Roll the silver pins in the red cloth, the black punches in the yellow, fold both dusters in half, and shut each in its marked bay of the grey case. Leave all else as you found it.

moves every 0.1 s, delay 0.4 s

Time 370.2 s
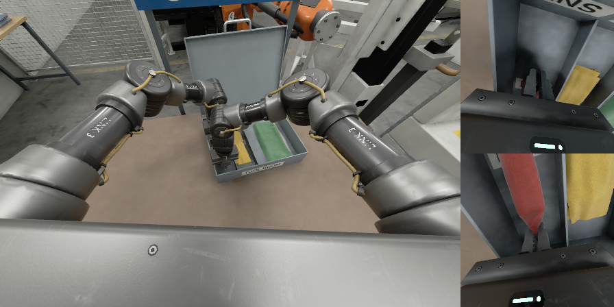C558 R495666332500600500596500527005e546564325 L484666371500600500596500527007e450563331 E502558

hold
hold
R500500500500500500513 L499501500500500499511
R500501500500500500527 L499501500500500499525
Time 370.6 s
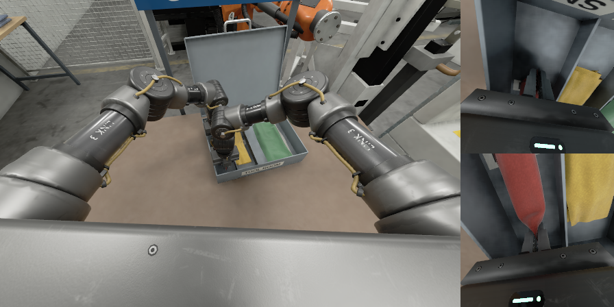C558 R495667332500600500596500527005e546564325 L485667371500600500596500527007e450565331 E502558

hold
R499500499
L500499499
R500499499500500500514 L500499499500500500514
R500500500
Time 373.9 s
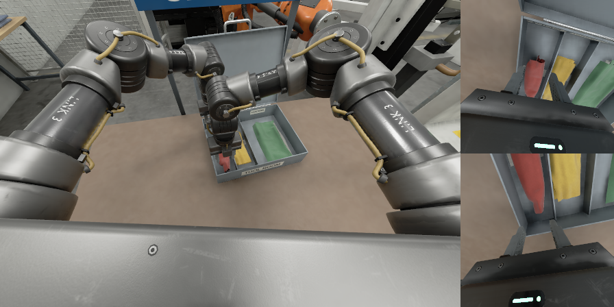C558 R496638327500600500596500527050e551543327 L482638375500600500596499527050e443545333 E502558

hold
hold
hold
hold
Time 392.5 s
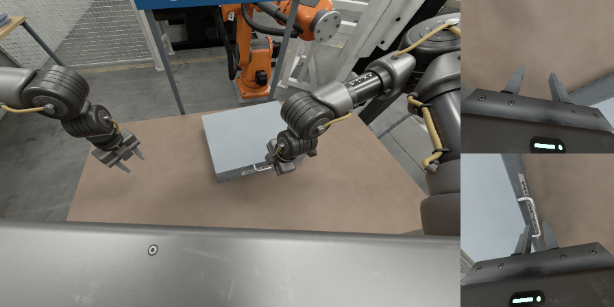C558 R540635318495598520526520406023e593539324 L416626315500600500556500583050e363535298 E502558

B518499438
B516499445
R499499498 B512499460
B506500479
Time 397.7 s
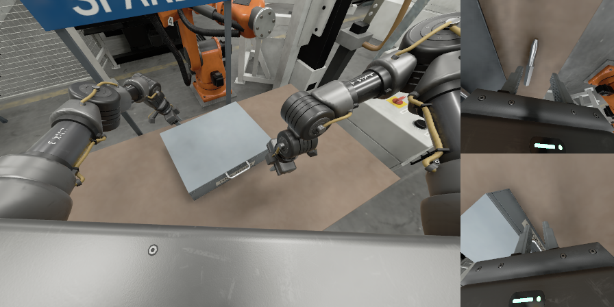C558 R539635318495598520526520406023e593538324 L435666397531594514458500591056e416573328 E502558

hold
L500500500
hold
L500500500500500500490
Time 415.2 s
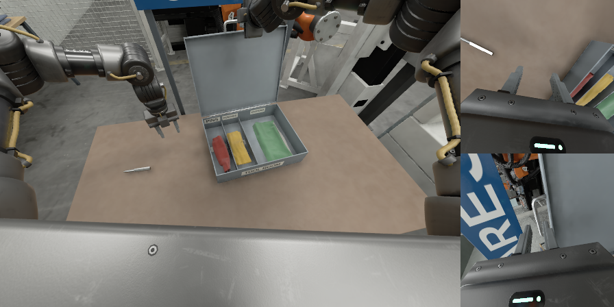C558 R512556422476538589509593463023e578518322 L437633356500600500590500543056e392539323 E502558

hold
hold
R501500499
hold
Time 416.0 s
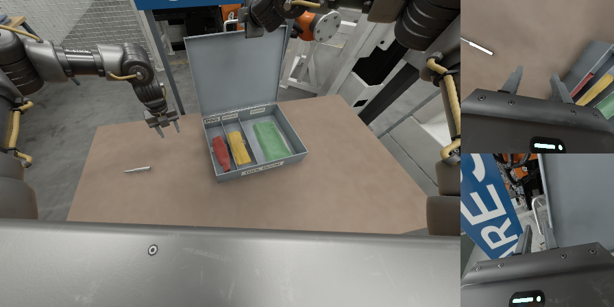C558 R512556421476538589509592463023e579518322 L437633356500600500590500543056e393539322 E502558

R504516465496492493500e521489492
R505519457495490492500e526490491
R505521456495489491504e525492491
R504522457495489491500e521494492
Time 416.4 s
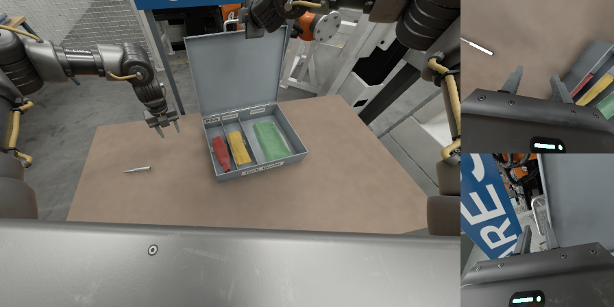C558 R512558419474540588513592462026e581516321 L437633355500600500590500543056e393539322 E502558

R502524459495489491500e517495492
R500524463494488491500
R498523468494487490504
R498522471494487489500
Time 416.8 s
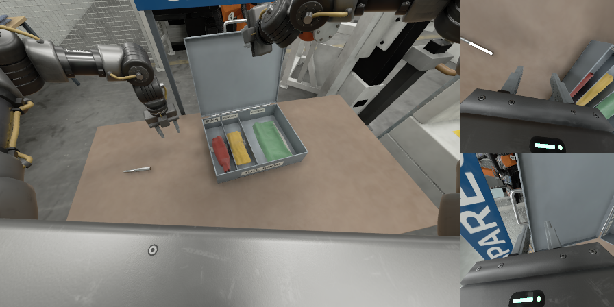C558 R514566401467549581530587460030e590513318 L437633356500600500590500543056e392539323 E502558

R498523472493487489500 L502500501
R498524473493487489500 L509500503500501500500
R497524474494487489504 L518500506500502500500
R497524473494487489500e494497501 L523501508500503500500
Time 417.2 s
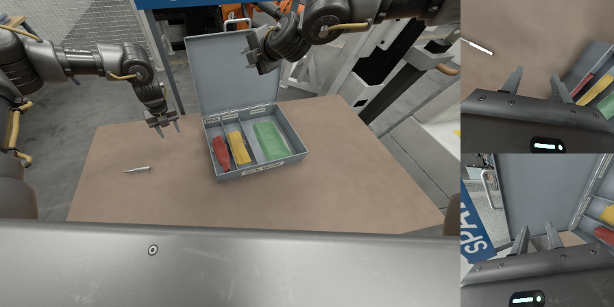C558 R514576386462560570549578460034e595512315 L437633356500600500590500543056e393539322 E502558

R498524473493487489500e493496501 L524501508500503500503
R498524473493487489500e492498502 L523500507500503500500
R498525472494487489504e491499502 L524500507501503500500
R498524473494487490500 L523501507501503500500
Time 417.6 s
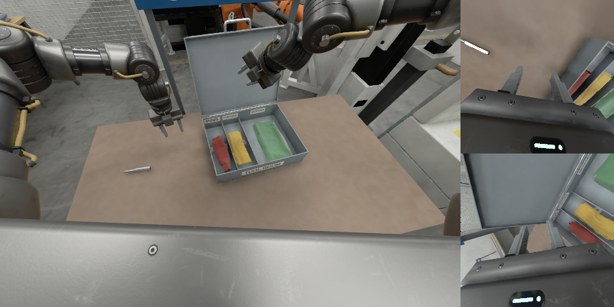C558 R513586375460572557568565465038e594511315 L444633358500600500591500541056e398540325 E502558

R498523473494487489500 L523501507500503500500
R499523474494487489500 L523500507500503500500
R499524474493487489504 L523500508500503500500
R498524473493487490500 L523500508500503500500
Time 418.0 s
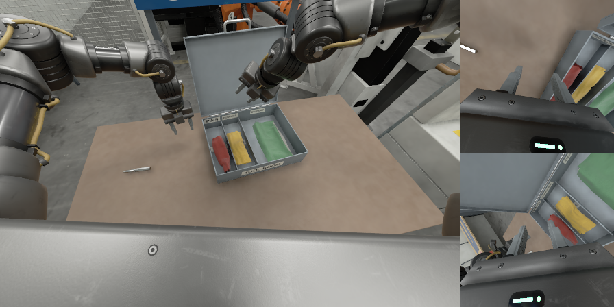C558 R512596364463583542582550474042e591511316 L453633361500600500593500537059e408540329 E502558

R498523474494487489500 L523501507500503500503
R497523476494487489500e475500505 L523501507501503500500
R494524476494487489504 L523501507501503500500
R490526477494487489500 L523501507500503499500
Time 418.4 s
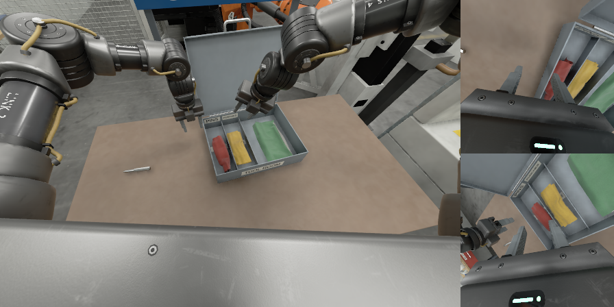C558 R511606352470591528593534487046e584512319 L463633364500600500594500533059e418541331 E502558

R486529477494488490500 L522502507500503499500
R482532479494487489500 L522505507
R481533481494487489500 L521508507
R480533483494487489500 L519512505
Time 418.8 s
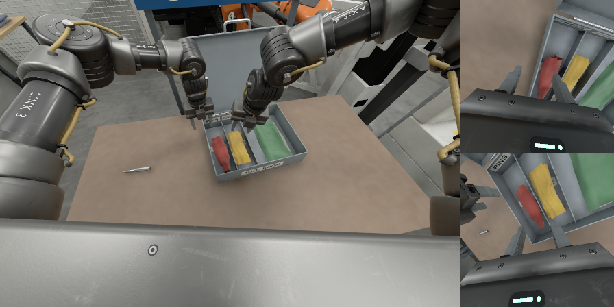C558 R509617342481597515598519503050e572514321 L473634367500600500596500529062e428542333 E502558

R480535485494488490503 L515516504
R484539490497493494500e474544506 L508521502
R489539495e491548508 L503522501
R496527498500500500500e498532505 L501515501
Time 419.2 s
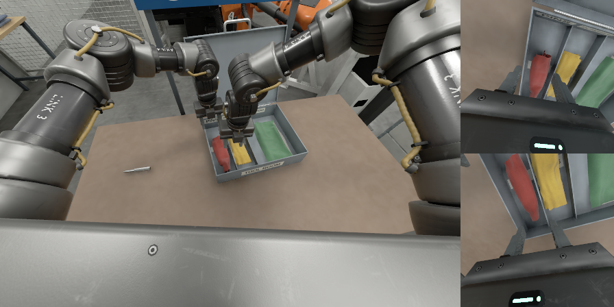C558 R501631334495600503598504521050e553522323 L482637370500600500596500527062e438545333 E502558

R500509500
R500500500 L500499499
hold
hold
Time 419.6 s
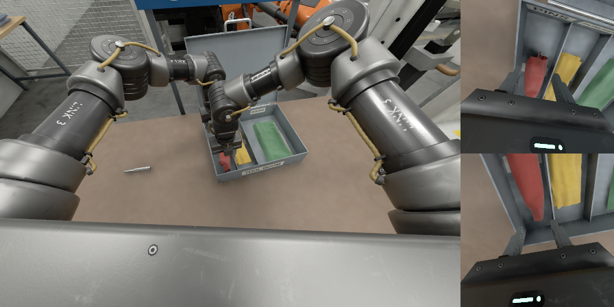C558 R496645331501600500596499527053e545538325 L484645370500600500596500527062e442551333 E502558

hold
hold
hold
hold
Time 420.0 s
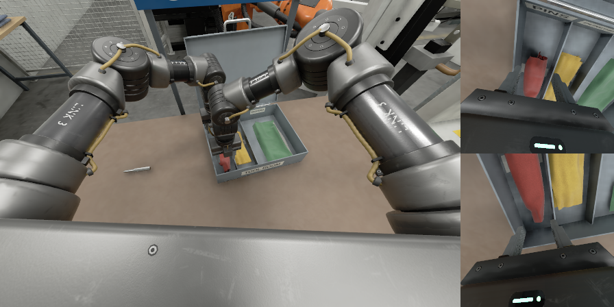C558 R496645332500600500596499527053e545539326 L484645370500600500596500527062e442551334 E502558

hold
hold
hold
hold
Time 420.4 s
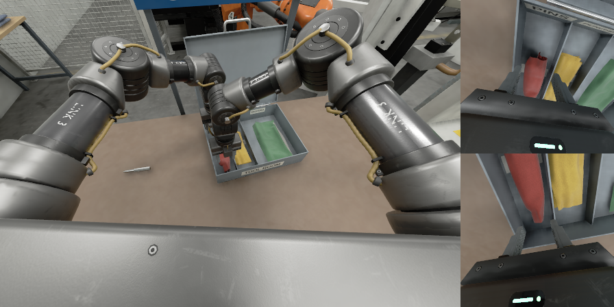C558 R496645331500600500596500527053e545538325 L484645370500600500596500527062e442551333 E502558

R499500500
R499500500
hold
hold
R500510500500500500497 L499510501500500501500
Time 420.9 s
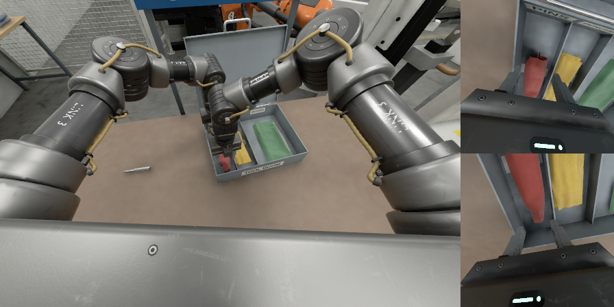C558 R496645331500600500596500527053e545538325 L484645370500600500596500527062e442551333 E502558

R500520500e500522502 L499520502
R499526500e501528503 L500527501
R500526501e500527502 L500526501
R500525500 L500525500
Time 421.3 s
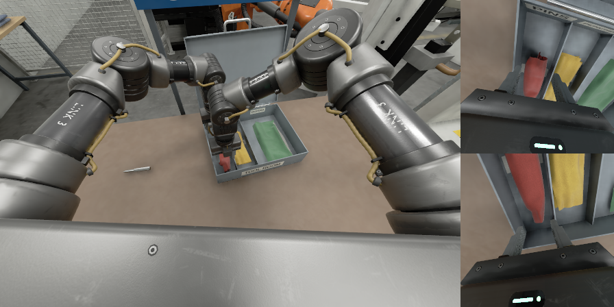C558 R496647332500600500596499527053e545540326 L484646371500600500596500527062e442552333 E502558

R500523499e501523499 L500523499
R500520500e502526500 L500521499
R500518500 L500518500
R500515500 L500515500
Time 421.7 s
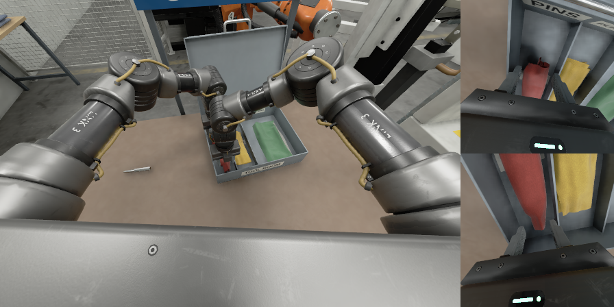C558 R496658331500600500596500527050e544551326 L484658371500600500596500527062e445560332 E502558

R500510500e501513499 L500510501
R500507499e503513499 L500507499
R500505500e503510499 L500504499
L500502500
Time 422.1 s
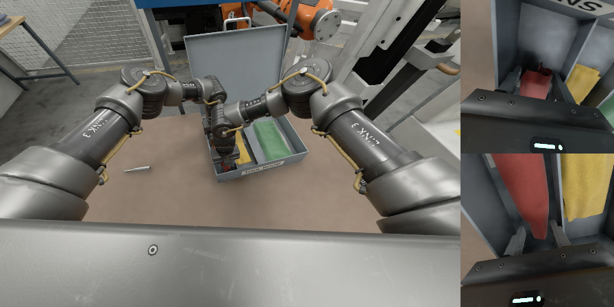C558 R496665332500600500596500527050e545559325 L484665371499600500596500527062e447565331 E502558

R500501500
hold
hold
hold
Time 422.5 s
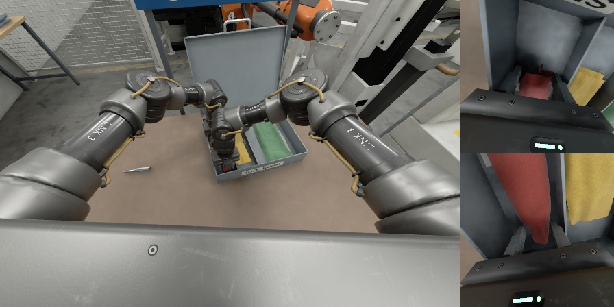C558 R496668332500600500596500527050e545564325 L484668371500600500596500527062e448567331 E502558

hold
hold
R500500500500499500493 L500500500500500500490
hold
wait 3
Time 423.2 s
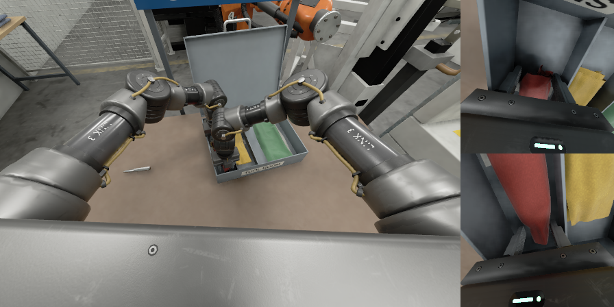C558 R496668332500600500596500527050e546563325 L484667371500600500596500527062e448567331 E502558

hold
R500499499500500500493 L500500500500500500490
hold
R500500500
hold
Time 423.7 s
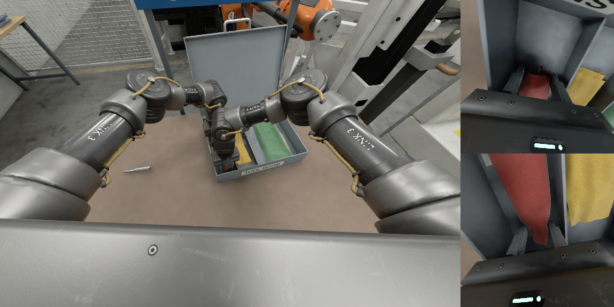C558 R496668332500600500596500528043e546563325 L484668371500600500596500527052e448567331 E502558

R500500500500500500493 L500500500500500500490
hold
hold
hold
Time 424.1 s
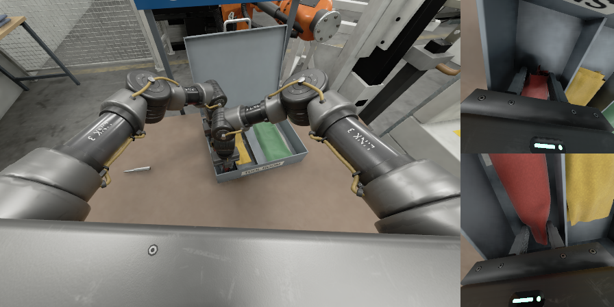C558 R496668332500600500596500528036e546563325 L484668371500600500596500527042e448567331 E502558

R500500500500500500493 L499500499500500500490
hold
L500500500
L500500500
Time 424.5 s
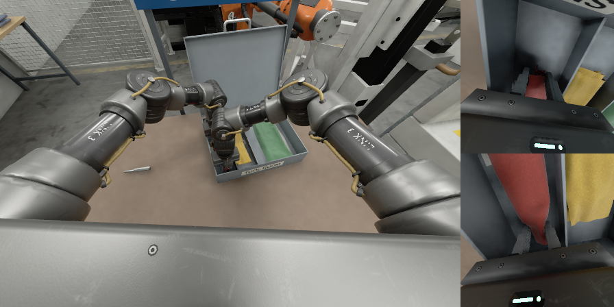C558 R496668332500600500596500528029e546563325 L484667371500600500596500527032e448567331 E502558

R500500500500500500490 L500500500500500500490
R500500500500500500490 L500500500500500500490
R500500499500500500503
hold
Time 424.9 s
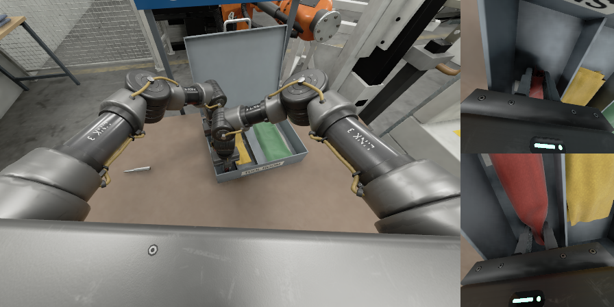C558 R496668332500600500596500528022e546563325 L484667371500600500596500527022e448567331 E502558

hold
R500500500500500500493 L500500500500500500494
R500500500500500500493 L500500500500500500494
R500500500500500500493
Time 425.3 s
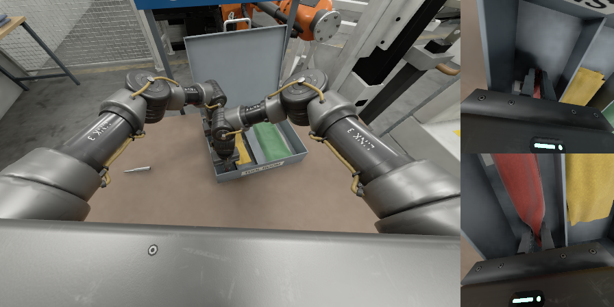C558 R496668332500600500596500528015e546563325 L484667371500600500596500527012e448567331 E502558

hold
hold
hold
hold
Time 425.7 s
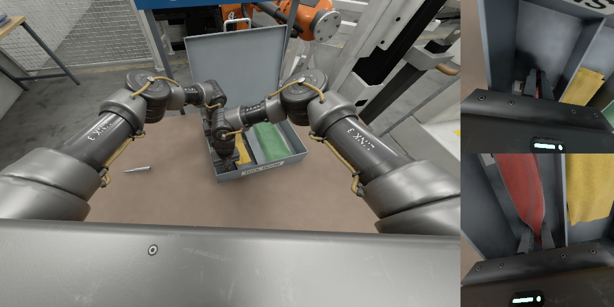C558 R496668332500600500596500528015e546563325 L484667371500600500596500527007e448567331 E502558

hold
hold
hold
hold
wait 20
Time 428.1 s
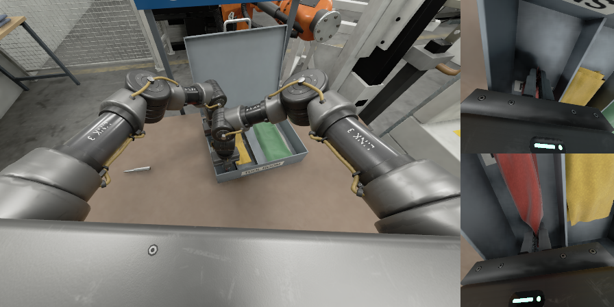C558 R496668332500600500596500528007e546563325 L484667371500600500596500527007e448567331 E502558

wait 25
R500500500500500500506 L500500500500500500506
hold
hold
hold
R500500500500500500494 L500500499500500500494
R500500500500500500494 L500500500500500500494
R500500500500500500494 L500500500500500500494
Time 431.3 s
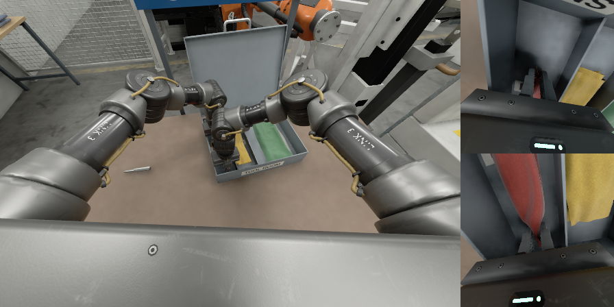C558 R496668332500600500596500528013e546563325 L484667371500600500596500527013e448567331 E502558

hold
hold
hold
hold
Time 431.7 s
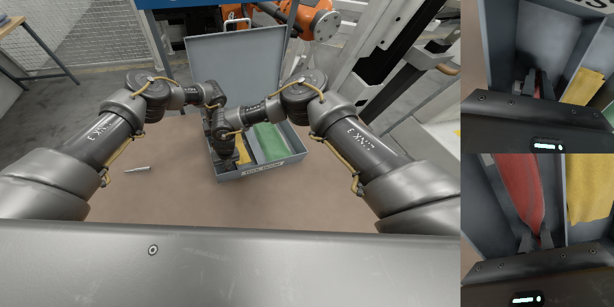C558 R496668332500600500596500528006e546563325 L484667371500600500596500527007e448567331 E502558

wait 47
R500498500 L500499500
R500496500 L500497500
R500496500 L500496500
R500495499 L500495500
R500494499 L500494500
R500493500 L500493500
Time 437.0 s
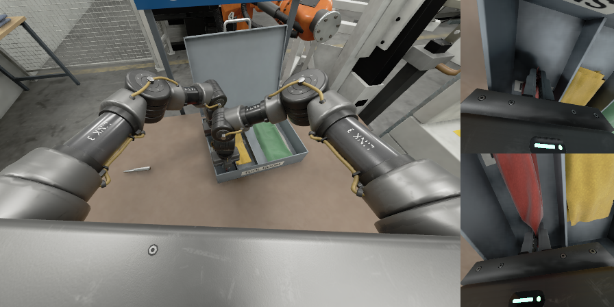C558 R496667332500600500596500528006e546563325 L484667371500600500596500527007e448567331 E502558

R500492500 L500492500
R500490500 L500490499
R500488500 L500489499
R500488500 L500488500
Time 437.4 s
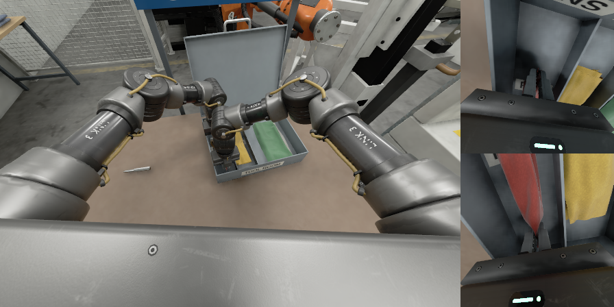C558 R496665332500600500596500528006e546561326 L484665371500600500596500527007e447565332 E502558

R501488499 L500487500
R501488499 L500488499
R500491500 L500492500
hold
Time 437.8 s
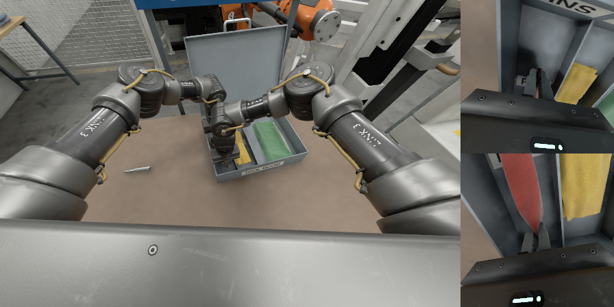C558 R496661332500600500596500528006e547558326 L484661371500600500596500527007e445562332 E502558

hold
hold
R500500499
R500494499 L501494499
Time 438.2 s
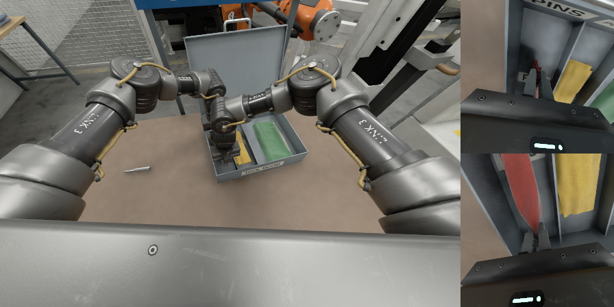C558 R496657332500600500596500528006e548556327 L484657371500600500596500527007e444559333 E502558

R498484499500501501500 L502483500
R498476499 L502475501e499480502
R499473499 L501473500
R501473499 L500473499
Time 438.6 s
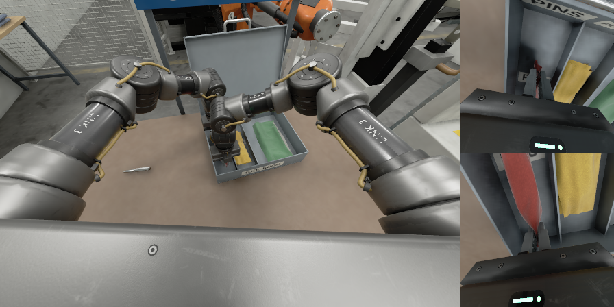C558 R496656332500600500596500528006e548555326 L484656371500600500596500527007e444559332 E502558

R501474500499500500500 L500473499
R500474500 L500474500
R500474499 L500474500
R500476498500498500500 L498476498499498500500
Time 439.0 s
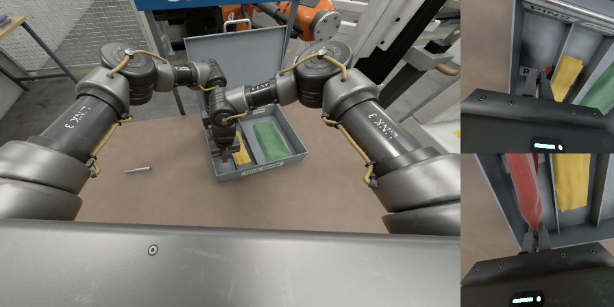C558 R495647332499600500596500527006e549548327 L484646371500600500596500527007e443552333 E502558

R501483496500495500500 L495482494499495500500
R503489497500492500500 L492488493500492500500
R505494499500488500500 L489494493500489501500
R506497501500486500500 L488498493500487500500e486495499
